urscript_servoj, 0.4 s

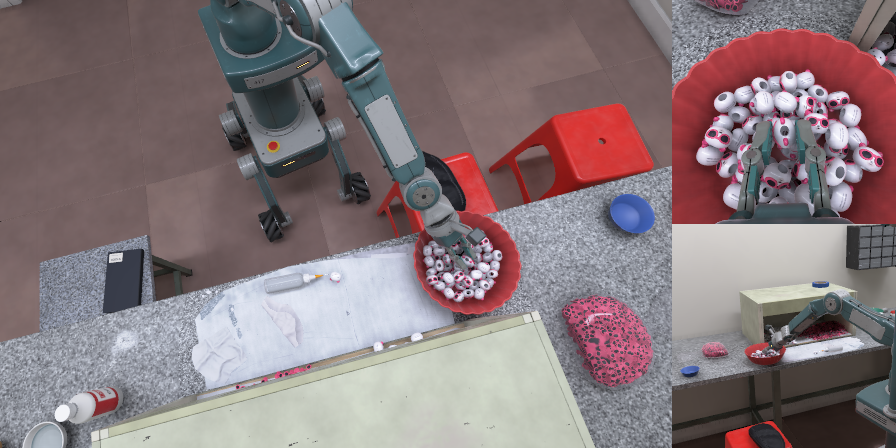R joints -14 62 68 116 5 60, 786 210 58, 74 27 -61, 35 -94 1, 19. Camera 826 -70 813, -29 8 -95, 41 91 -5
servoj([-0.2454, 1.0827, 1.1915, 2.0162, 0.0950, 1.0491])
rq_move(187)

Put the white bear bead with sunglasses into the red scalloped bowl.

servoj([-0.2464, 1.0811, 1.1935, 2.0141, 0.0934, 1.0511])
rq_move(137)
